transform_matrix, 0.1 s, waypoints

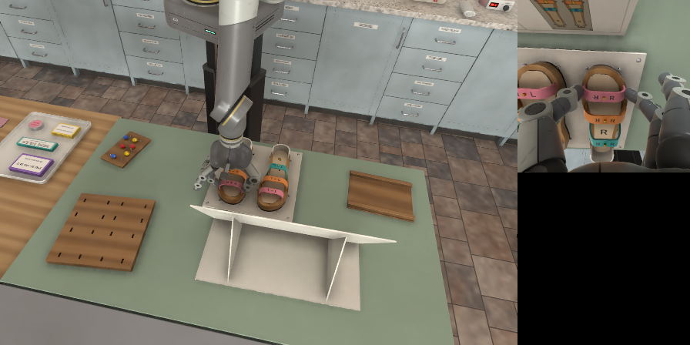R 378 303 62, 0 0 -100, 33 -94 0, 64, tips 0 -44 175, 30 95 176, 0 43 177, -30 96 176. Base. Camera 919 664 847, -59 -30 -75, -51 86 6
matrix: 0.944 0.331 0.002 0.378 0.331 -0.944 0.001 0.303 0.002 0.000 -1.000 0.062; gripper: 0.064; thumb: 0.000 -0.044 0.175; index: 0.030 0.095 0.176; middle: 0.000 0.043 0.177; ring: -0.030 0.096 0.176
base: 0.000 0.000 0.000

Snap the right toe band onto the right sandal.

matrix: 0.941 0.339 -0.005 0.379 0.339 -0.941 -0.006 0.303 -0.007 0.004 -1.000 0.060; thumb: 0.000 -0.046 0.175; middle: 0.000 0.044 0.177
